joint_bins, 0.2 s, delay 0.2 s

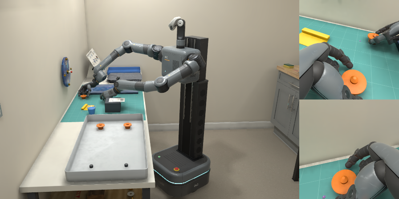R joints 73 84 -109 73 -114 7 -66, 650 -492 25, 54 42 -73, 53 -84 -9, 39, tips 17 8 124, 27 83 125, 6 44 75, -13 40 67. L joints 63 0 -64 56 -139 37 -97, 528 -328 24, -14 -68 -72, -99 11 9, 40, tips 17 -7 124, 27 -83 125, 6 -44 75, -13 -40 67. Torso joints 604. Base. Camera 1437 1555 764, -54 -77 -34, -82 58 0

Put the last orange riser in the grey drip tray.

128 128 128 128 128 128 128 87 128 129 128 128 125 128 128 128 128 128 128 128 128 128 128 128 128 128 128 86 128 127 128 128 131 128 128 128 128 128 128 128 128 128 128 128
